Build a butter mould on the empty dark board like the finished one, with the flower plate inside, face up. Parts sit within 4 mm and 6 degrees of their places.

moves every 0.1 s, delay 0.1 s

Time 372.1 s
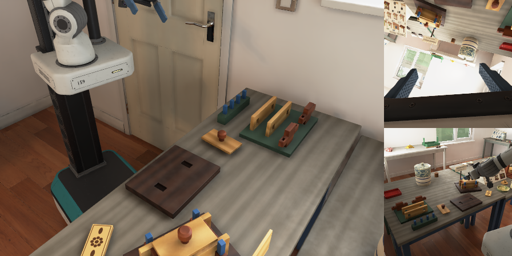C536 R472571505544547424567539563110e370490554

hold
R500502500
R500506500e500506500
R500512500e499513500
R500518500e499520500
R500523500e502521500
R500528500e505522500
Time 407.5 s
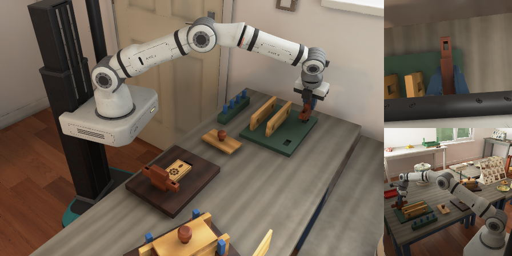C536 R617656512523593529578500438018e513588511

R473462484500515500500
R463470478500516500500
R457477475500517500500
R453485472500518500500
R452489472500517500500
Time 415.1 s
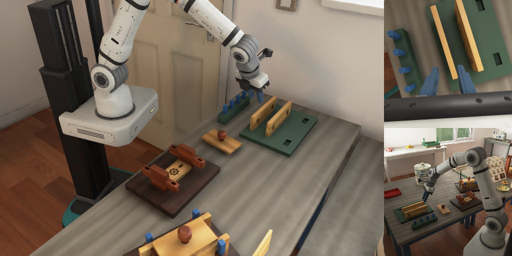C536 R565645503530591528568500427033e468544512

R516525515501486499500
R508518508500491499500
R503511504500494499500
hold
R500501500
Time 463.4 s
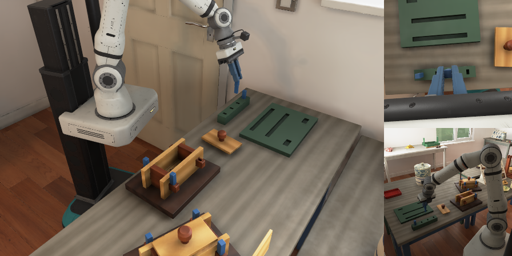C536 R547635522534591476441501419013e449535530

R477486448
R477490447
R477492446
R477494446
R477495446
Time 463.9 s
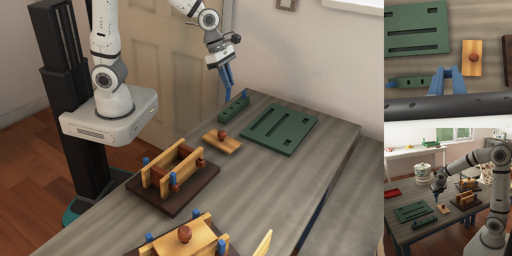C536 R537629496534591476442501419013e436533526

R477498446
R477498446
R477499446499501500500
R477499446
R477501446
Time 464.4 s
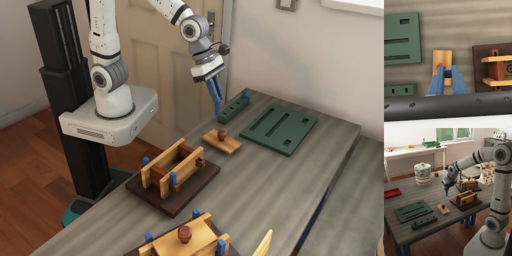C536 R525628469535591476441501419013e432533524

R477503446
R478506446
R480510450
R482514457
R487517469
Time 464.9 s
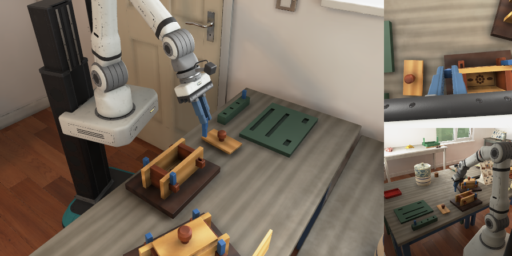C536 R515631442535591475441501419013e436534517

R492518480
R496514491
R498509497
R499505500
R500503500
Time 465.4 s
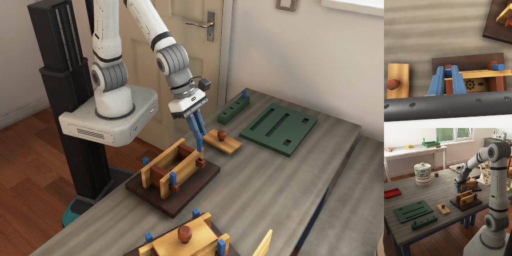C536 R512638435534590475441500419013e440535510

hold
hold
hold
R500505500
R501511501
R501516501
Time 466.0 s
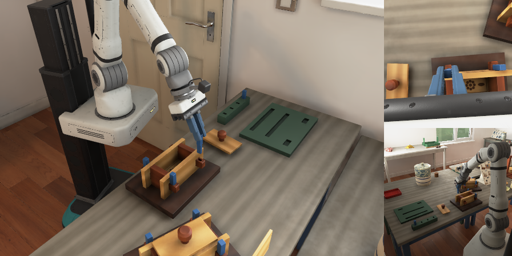C536 R512639435534590475441500419013e440535509

R501516501
R500514501
R500513500
R500513500
R500515500
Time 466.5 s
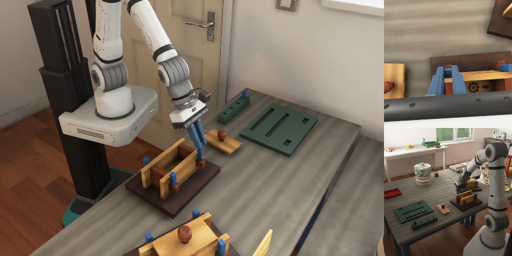C536 R512647435534590475441500419013e443537506

R500516500
R500515500
R499511500
R500508500
hold
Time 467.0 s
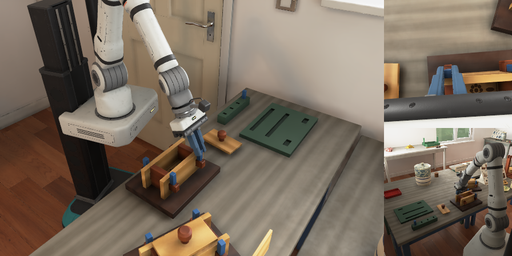C536 R512654435534591475441500419013e446538503

R500501500
hold
hold
R500501500500500500513
hold
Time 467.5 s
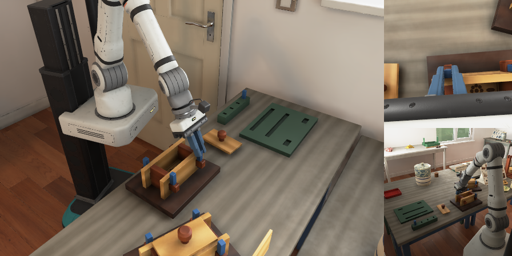C536 R512654435534590475441500419013e446538502

hold
hold
hold
hold
R497493502
R495485505
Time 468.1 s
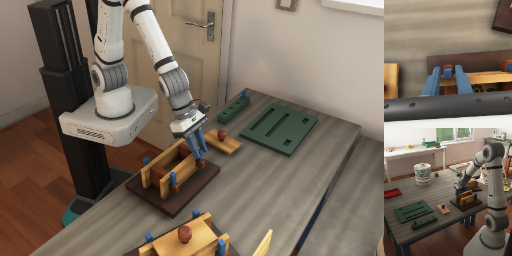C536 R512654435534590475441500419026e446538502

R492475509
R492470514500500500505
R498469525
R506472536
R516479545501500501500
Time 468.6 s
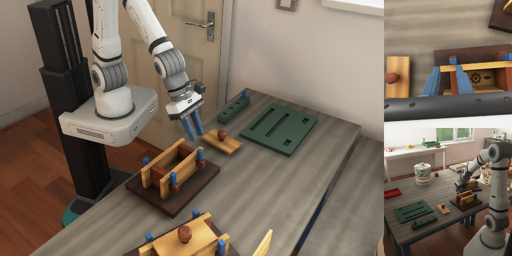C536 R510641443535590475441500419031e438535512

R521485550
R525490552
R527494553
R528498553501499501500
R528502553
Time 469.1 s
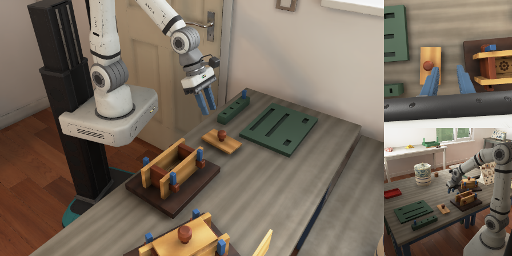C536 R520635468533591475440500420031e432533523

R528504554
R527506554501500500500
R527507554
R526508554502499500500
R525508554502499501500
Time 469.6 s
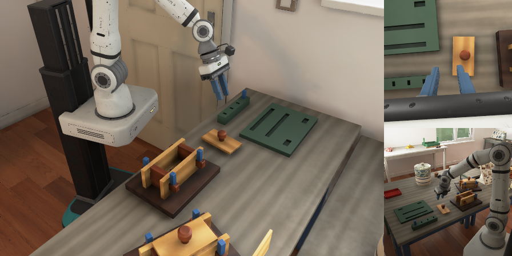C536 R533638495532591475441499419031e436533525

R525508555
R526508555
R525509554
R525511553
R525513553502499501500
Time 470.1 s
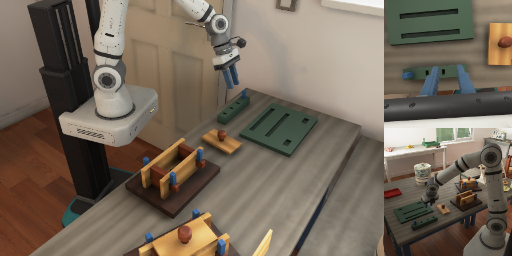C536 R545641522531592477441500419031e448535529

R525517550
R524519545
R519522534
R514522523
R508518511
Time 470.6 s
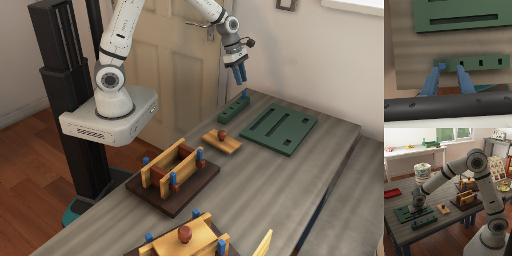C536 R556651544530593478442500419031e464541537

R505511505
R501505501
hold
hold
hold
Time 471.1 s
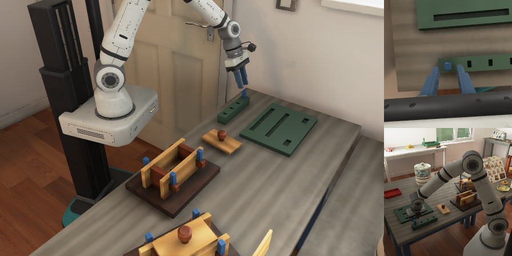C536 R558655546531593478442500419031e468543539

R502504498
R503509497500500500495
R505515496
R505517497
R504514497
R503508498
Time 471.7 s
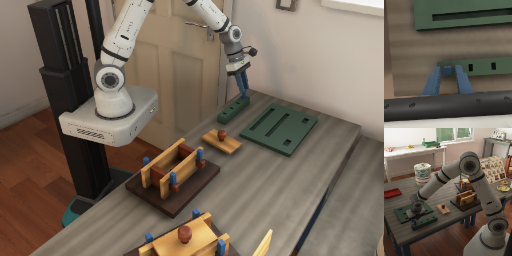C536 R559660545531593478442500419026e472545540

R501503499
R500501500
hold
R499500500500500500474
hold
hold
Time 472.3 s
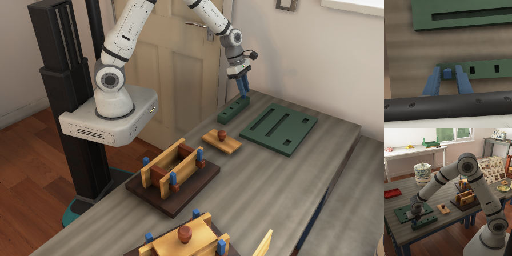C536 R560662545531593478442500419026e474546540

hold
hold
hold
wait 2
R500493500
R500485500
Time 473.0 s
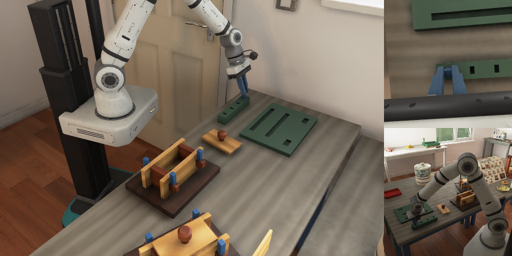C536 R560662545531593478442500419013e474546540

R500471500
R499462498
R496455494
R491455487
R483460477500501501500
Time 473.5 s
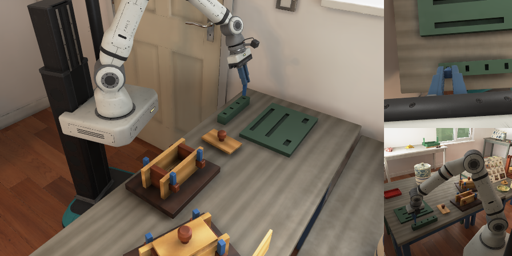C536 R559648544531593479442501419013e466542538

R476466467
R471474460
R468479457
R467485456
R466488455
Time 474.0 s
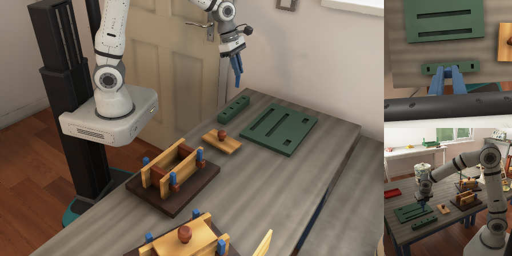C536 R548632527530593479441501419013e447535530

R466492454
R465493454
R465495454
R465497454
R465499454
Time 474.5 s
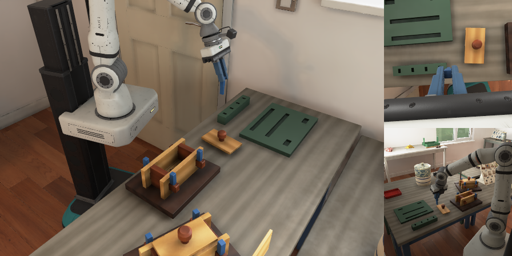C536 R531628504530593479441501419013e430533527

R465499454499501500500
R465500454
R465500454
R465501454
R465502454
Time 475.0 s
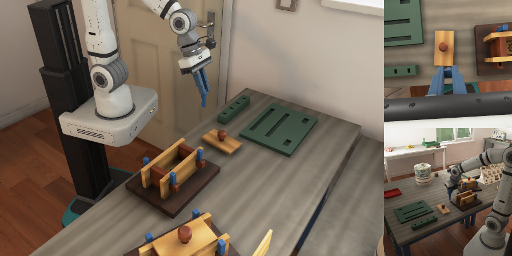C536 R514627481531593478441501419013e420533530

R465505454
R466508454
R469512458
R474515464
R481517474
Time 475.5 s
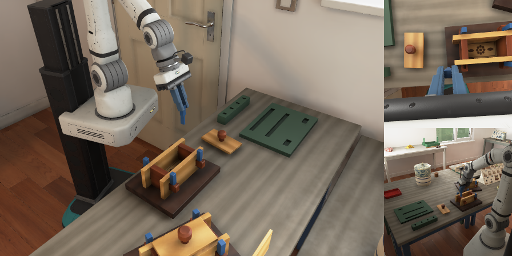C536 R497630459531593478441501419013e422533531

R488517483
R494514492
R498509497
R499504499
R500502500
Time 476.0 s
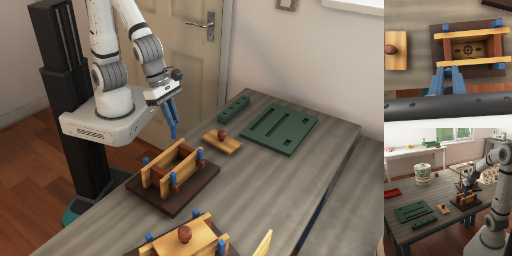C536 R491637450530593478441500419013e426533526

R500501500
hold
hold
R500505500
R500511501
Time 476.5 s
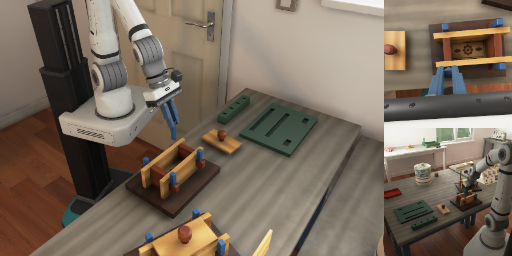C536 R491638450530593478441500419013e426533526

R500516501500500499500
R500516500
R500514500
R500512500
R500513501
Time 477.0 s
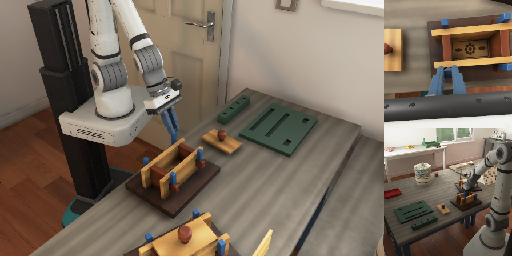C536 R491645451531592478441500419013e429533522

R500515500
R500516500
R499515500
R499512500
R500508500
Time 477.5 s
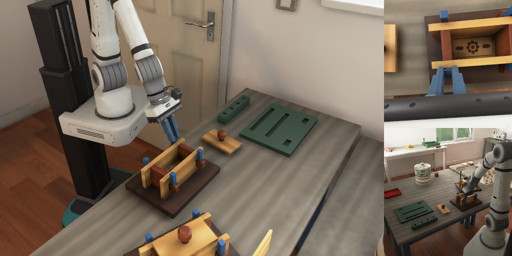C536 R491653451531592477441500419013e432533518

hold
hold
hold
R500500500500500500513
hold
hold
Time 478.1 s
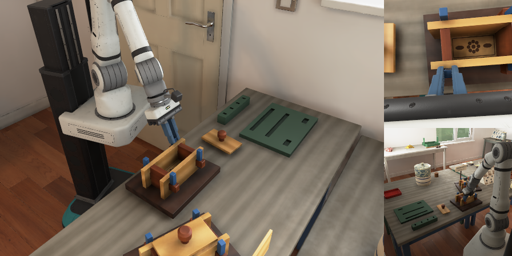C536 R491654451531592477441500419013e433534516

hold
R500500500
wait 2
R498495501
R496488503
R494477506500498500500
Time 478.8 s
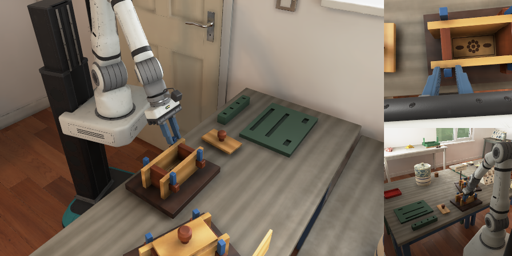C536 R491653451531592477441500419026e433534517

R494471509500495500525
R501471512500491500500
R510476515500488500500
R524485519500486499500
R534494522500484499500
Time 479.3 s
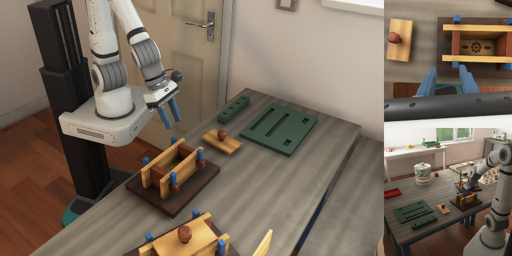C536 R492640457534592481452500412044e425533527

R543504524500481499500
R547512524500479499500
R548518524500478498500
R546522523500478498500
R542526520500479498500
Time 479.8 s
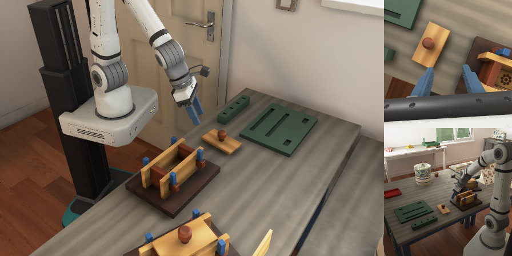C536 R513645469540592494484500401051e432533521

R537528517500481498500
R527527513500484498500
R518524508500488499500
R509517504500492499500
R504510502
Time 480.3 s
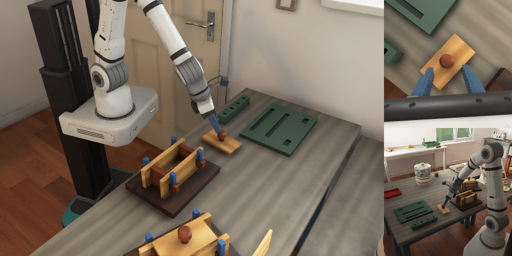C536 R527657476542591505511500401051e448537511

R501504500500498499500
hold
hold
hold
hold
R503506501
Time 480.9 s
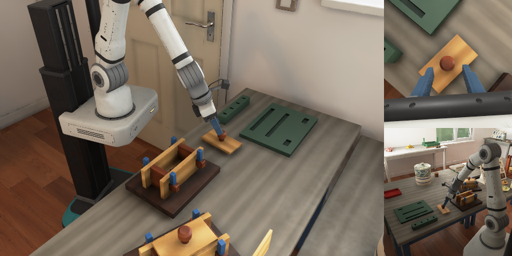C536 R528659476542590506514500401051e451538509

R506513502500501500495
R510521502
R511523502
R509519501
R506512501
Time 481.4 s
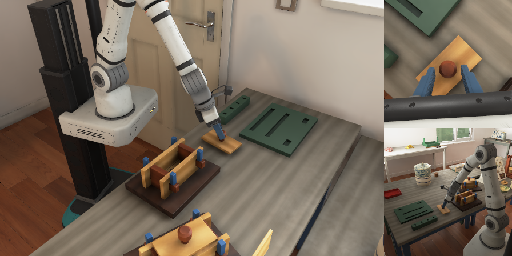C536 R531666477542590506513500401046e457541506

hold
R501501500
hold
hold
R500500500500500500460
R500500500500500500460
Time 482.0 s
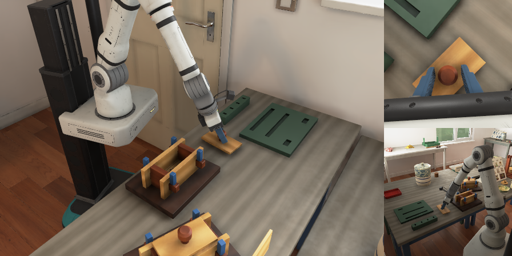C536 R533670477542590506513500401046e460542504

R500500500500500500460
R500500500500499500460
hold
hold
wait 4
R499492500500502500500
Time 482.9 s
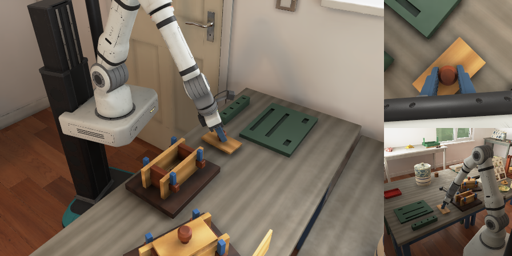C536 R533670477542590506514500401031e460542504

R498482498500506500500
R494466493500515500500
R489455486500524500500
R482449479500530500500
R476451473500532500500
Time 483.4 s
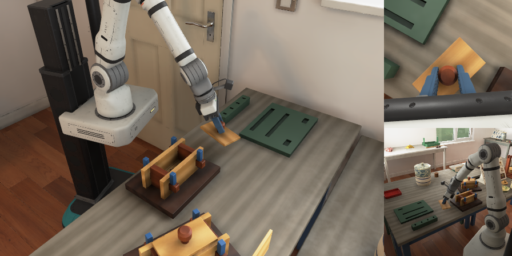C536 R530656473542590496491500400031e451538510

R470457466500533500500
R466463462500533500500
R462471458500533500500
R460479455500533500500
R459489452500533500500
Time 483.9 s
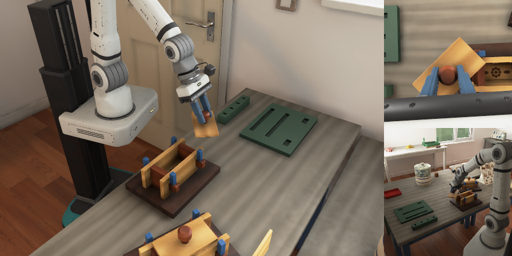C536 R514637455534590475440501420031e434533520

R458497452500533501500
R460506455500532501500
R464512460500529500500
R473517470500523500500
R482518480500518500500
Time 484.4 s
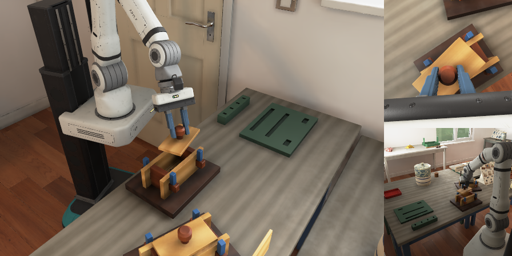C536 R495637433517590461408501461031e434534517

R491516490500512500500
R495511496500507500500
R498506499
R499503500500502500500
hold
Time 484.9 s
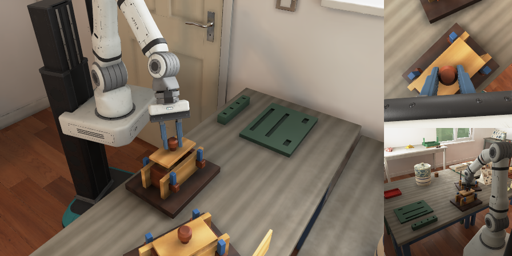C536 R492643429511590459403501476031e437535512

hold
hold
R500503500
R500506500
R500508501
R500508501
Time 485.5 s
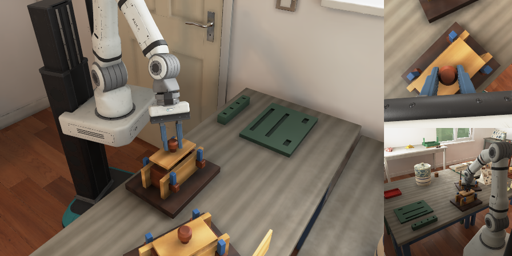C536 R492645429511590459403501477031e438535511

R500509501
R500509500
R500507500
R500504500
hold
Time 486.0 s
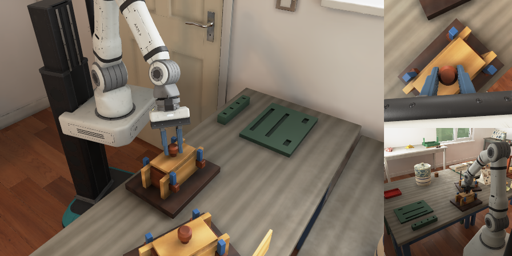C536 R492649429511590459403501477031e440536509

R500501500
hold
hold
R500501500500500500515
hold
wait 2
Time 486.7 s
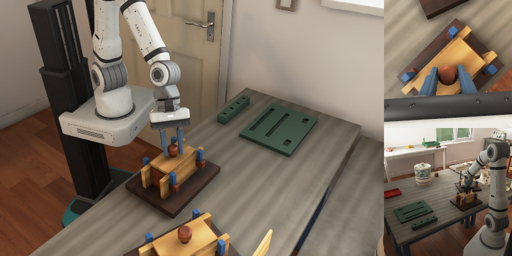C536 R492650429510590459403500477039e440536508

hold
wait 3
R499493503
R498485506
R496472512
R495462516
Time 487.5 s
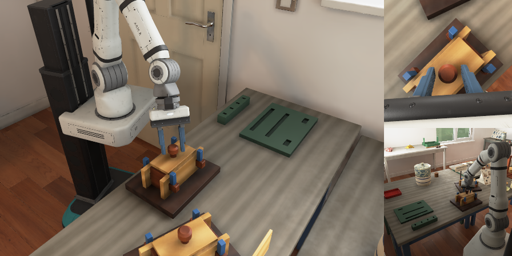C536 R491647430510590459403500477046e439535510

R492454517
R490453516
R490459513
R492467510
R494478506
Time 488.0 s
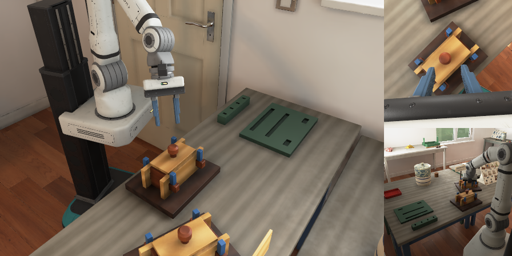C536 R487626438511590458403501476046e426533526

R497487503
R498495502
hold
hold
hold
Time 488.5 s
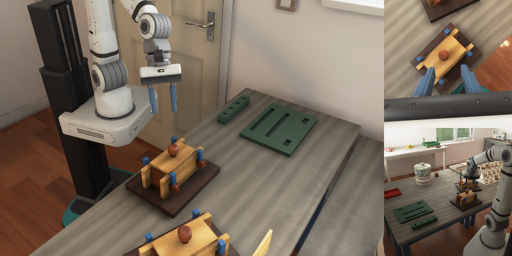C536 R485620440511590459403501476046e423533530

hold
hold
hold
hold
hold
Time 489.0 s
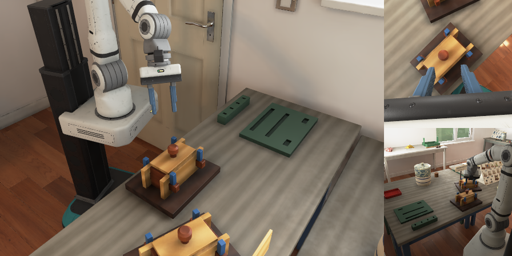C536 R485620440511590459403501477046e423533530

hold
hold
hold
hold
hold
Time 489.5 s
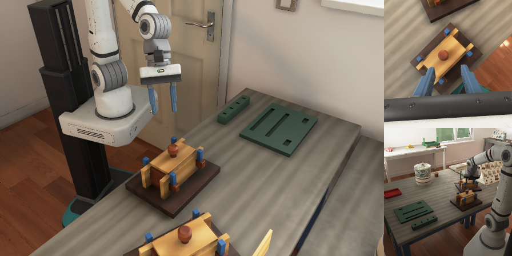C536 R485620440511590459403501477046e423533530

done
